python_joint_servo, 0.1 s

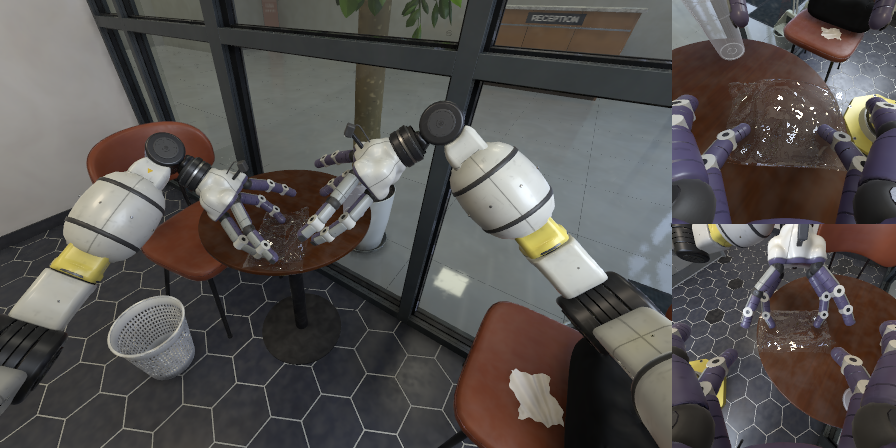R joints 62 23 -40 94 86 -80 62, 775 8 857, 9 78 -61, 99 -11 0, 202, tips 29 -153 213, 29 157 212, -29 101 234, -29 -100 234. L joints 59 23 -34 74 -89 93 -149, 823 117 743, -8 -75 -66, -99 11 0, 202, tips 29 142 222, 29 -146 219, -29 -75 235, -29 76 234. Torso joints 402. Camera 168 -5 1277, 78 -5 -63, -6 -100 0
right.servo_j([1.082, 0.397, -0.691, 1.634, 1.509, -1.395, 1.074])
right.gripper.move(0.202)
right.move_thumb(0.029, -0.153, 0.213)
right.move_index(0.029, 0.157, 0.212)
right.move_middle(-0.029, 0.101, 0.234)
right.move_ring(-0.029, -0.100, 0.234)
left.servo_j([1.031, 0.402, -0.600, 1.299, -1.553, 1.622, -2.599])
left.gripper.move(0.202)
left.move_thumb(0.029, 0.142, 0.222)
left.move_index(0.029, -0.146, 0.219)
left.move_middle(-0.029, -0.075, 0.235)
left.move_ring(-0.029, 0.076, 0.234)
torso.move(0.402)

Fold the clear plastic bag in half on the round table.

right.servo_j([1.084, 0.394, -0.692, 1.630, 1.509, -1.395, 1.073])
right.move_index(0.029, 0.156, 0.212)
right.move_ring(-0.029, -0.101, 0.234)
left.servo_j([1.030, 0.401, -0.600, 1.296, -1.553, 1.622, -2.600])
left.move_index(0.029, -0.147, 0.219)
left.move_ring(-0.029, 0.070, 0.237)
